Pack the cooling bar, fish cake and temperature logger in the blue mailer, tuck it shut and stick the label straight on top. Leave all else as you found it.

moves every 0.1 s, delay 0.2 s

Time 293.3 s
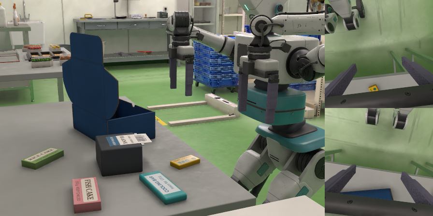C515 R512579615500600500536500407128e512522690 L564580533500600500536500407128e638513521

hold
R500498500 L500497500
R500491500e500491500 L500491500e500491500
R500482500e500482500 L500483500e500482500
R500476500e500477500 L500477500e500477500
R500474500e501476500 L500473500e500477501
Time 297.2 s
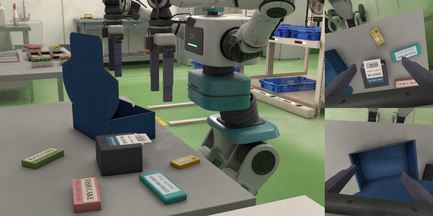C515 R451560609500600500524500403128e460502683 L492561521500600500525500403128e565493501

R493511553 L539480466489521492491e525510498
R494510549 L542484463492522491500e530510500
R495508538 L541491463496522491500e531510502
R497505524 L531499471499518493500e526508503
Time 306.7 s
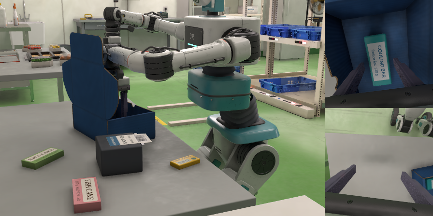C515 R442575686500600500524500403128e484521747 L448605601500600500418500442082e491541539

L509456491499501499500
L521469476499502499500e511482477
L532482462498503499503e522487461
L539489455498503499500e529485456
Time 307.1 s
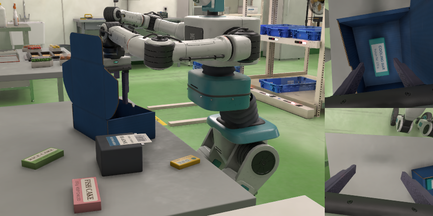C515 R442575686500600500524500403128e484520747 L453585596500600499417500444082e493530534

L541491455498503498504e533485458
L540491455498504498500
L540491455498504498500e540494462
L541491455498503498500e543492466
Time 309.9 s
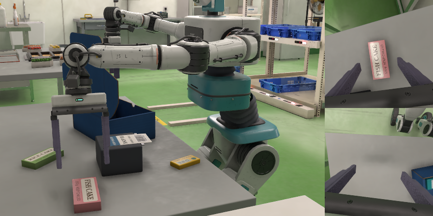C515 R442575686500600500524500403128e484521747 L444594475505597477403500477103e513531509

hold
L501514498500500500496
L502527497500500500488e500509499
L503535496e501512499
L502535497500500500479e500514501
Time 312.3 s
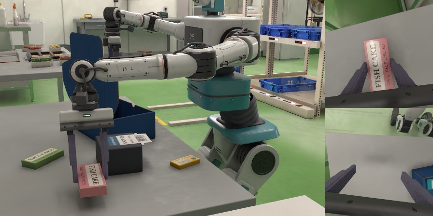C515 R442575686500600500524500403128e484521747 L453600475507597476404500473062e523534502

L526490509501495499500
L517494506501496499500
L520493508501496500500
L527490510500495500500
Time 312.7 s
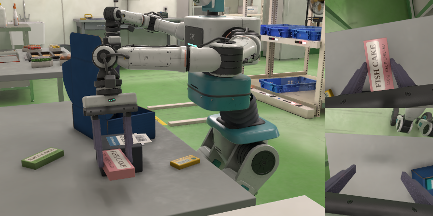C515 R442575686500600500524500403128e484521747 L465595479508597477406500465062e534531497

L527489509500495500500
L523491508501495499500
L519493506501496499500
L518494506500497500500
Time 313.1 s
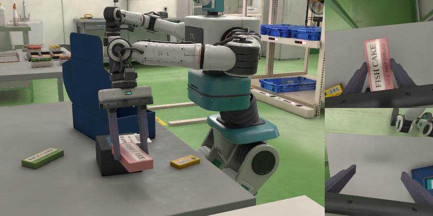C515 R442575686500600500524500403128e484521747 L476591483510597478409500459062e544530494

L524491509500496500500
L529489510500494499500
L524491508500495499500
L516494507501497500500
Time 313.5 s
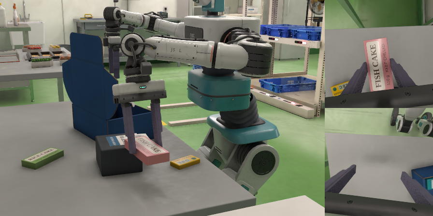C515 R442575686500600500524500403128e484521747 L486587486511597478412500453062e553530492

L516493512501497500500
L518491522500496500500
L512492539500497499500
L503493554500498499500e487496501
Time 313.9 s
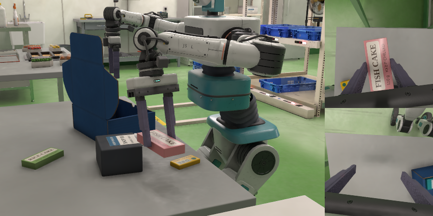C515 R442575686500600500524500403128e484521747 L493585490512597479414500449062e557530492

L498494562e475494502
L496494563e467495504
L496495563501499500500e463489507
L496496564e461480510
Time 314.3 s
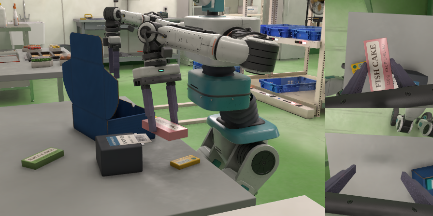C515 R442575686500600500524500403128e484521746 L495582513513597479415499447062e553528492

L496495564e458471515
L496495564501499499500e454472520
L494495563e451473527
L489496562501499500500e450477533
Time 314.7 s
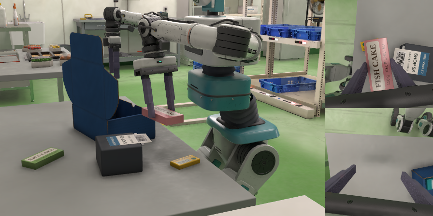C515 R442575686500600500524500403128e484521746 L493579544513597479416500445062e531518499

L478497558e449484539
L467499553501499500500e450492543
L458500548e455497544
L453502544e460500546
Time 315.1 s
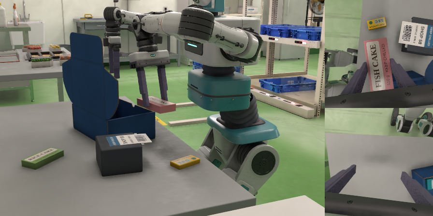C515 R442575686500600500524500403128e484521746 L487578565514597479417500445062e515511511

L450502542e464502549
L450502542501499501500e469503550
L451502541e473504552
L454502538e478505552
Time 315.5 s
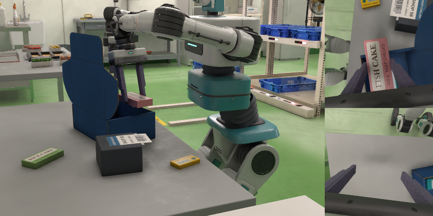C515 R442575686500600500524500403128e484521746 L465579586515597480418501443062e494511536

L464502531500500501500
L475501521
L487500511
L495500504
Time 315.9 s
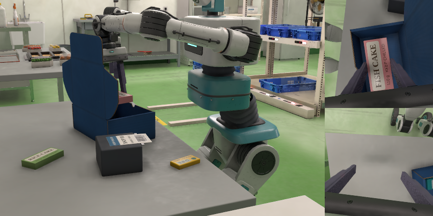C515 R442576686500600500524500403128e484521746 L450580600515597480418501443062e488513555

R500500500
hold
L499502500
L499512500
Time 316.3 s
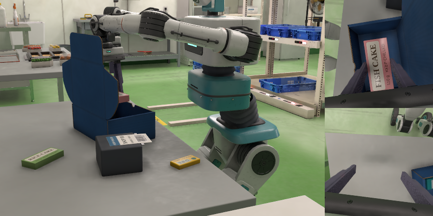C515 R442575686500600500524500403128e484521747 L449580601514597480418500443062e487514556

L500525500
L500537499
L499544499e497521499
L499542500e498520500
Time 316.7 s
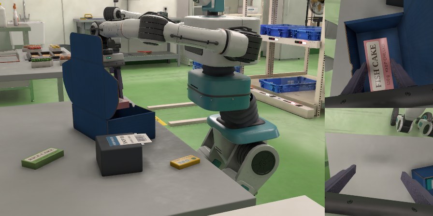C515 R442575686500600500524500403128e484521747 L448587601514597480418500443062e487517556

L500534501e498516502
L500524500
L500516500500500501520
L500508500
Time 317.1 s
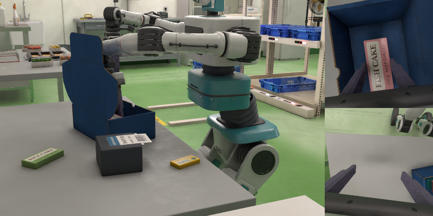C515 R442575686500600500524500403128e484521747 L448604600514597480418500443062e485525556

hold
hold
hold
hold
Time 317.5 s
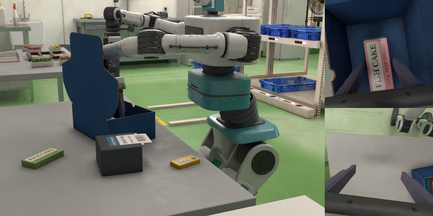C515 R442575686500600500524500403128e484521747 L448608600513597480418500443082e485528556

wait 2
L500486500
L500472500
L500460500
L502457498500498499500e504476497
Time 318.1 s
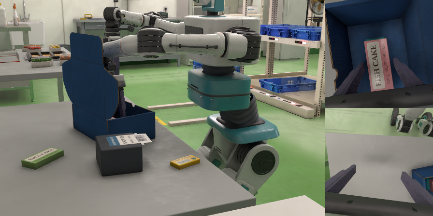C515 R442576686500600500524500403128e484521747 L448603600513597480418499443082e485526556

L514462487500493499500
L527471475500486500500
L537483465500481500500
L542492462500478499500e525491447
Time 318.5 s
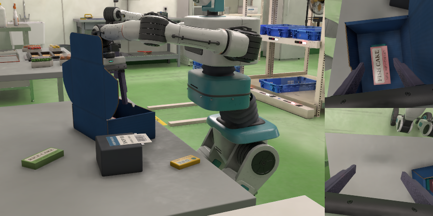C515 R442576686500600500524500403128e484521747 L454585595515597482424499434082e489515547

L539496465500480499500
L532497472500484499500
L522498481500489498500
L513499488500493498500
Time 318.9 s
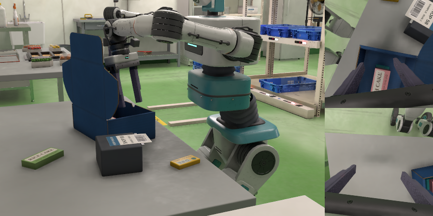C515 R442575686500600500524500403128e484521747 L468583581519597487444499417082e497513531

L516499486500492499500
L524498479500488500500
L534497469500482500500
L540496462500478499500e546499461
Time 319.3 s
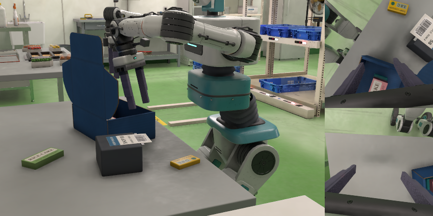C515 R442576686500600500524500403128e484521747 L478582573521597490458500409082e507513518

L541498458500476499500
L538502459500475499500
L529506465500478499500
L518508472499483499500
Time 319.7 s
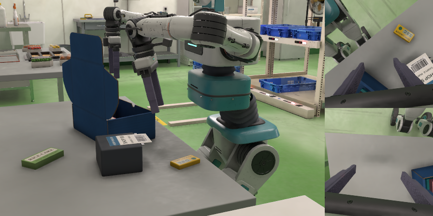C515 R442575686500600500524500403128e484521747 L493581558523597498488501401082e523513504

L510507481499488499500
L507506486500491499500
L509510479500486499500
L513515469499479499500
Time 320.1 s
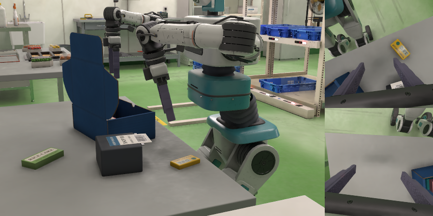C515 R442575686500600500524500403128e484521747 L500584547524597503512501401082e540518496

L517518461500474500500
L518519458500472500500
L515516465499477500500
L510511476499484499500
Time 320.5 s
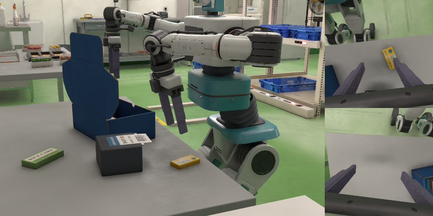C515 R442575686500600500524500403128e484521747 L506590533522597512543501410082e556524492

L505505488499492500500
hold
L500500500500500500500
hold
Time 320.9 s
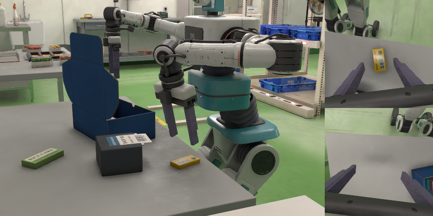C515 R442575686500600500524500403128e484521747 L510594524519597515561501421082e569529492

hold
L501513501499500500497
L501527501499500500489
L502534502
